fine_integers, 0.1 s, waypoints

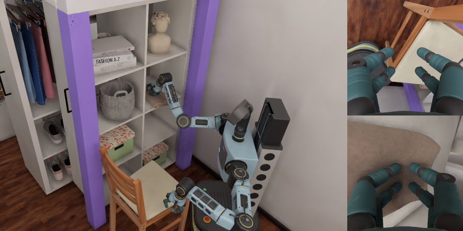R 579 -529 775, 43 -43 -79, 56 -56 61, 11, tips 18 -14 131, 19 13 131, -19 13 131, -19 -13 131. L 389 309 623, 19 -19 -96, 92 -32 24, 35, tips 18 26 131, 19 -25 131, -19 -25 131, -19 25 131. Camera 480 1270 1955, -3 -79 -61, -100 -2 9
57944,-52864,77457,23249,9591,3308,1085,1795,-1362,13103,1857,1343,13077,-1857,1333,13094,-1857,-1326,13120,38907,30895,62349,23562,16467,712,3483,1837,2569,13092,1857,-2534,13108,-1857,-2499,13094,-1857,2543,13096

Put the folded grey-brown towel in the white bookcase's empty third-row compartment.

60156,-55015,77105,23158,9549,3401,1381,1894,-1662,13203,1857,1379,13089,-1857,1368,13106,-1857,-1566,13243,38930,30869,62349,23571,16472,705,3449,1837,2586,13095,1857,-2505,13073,-1857,-2528,13101,-1857,2513,13103
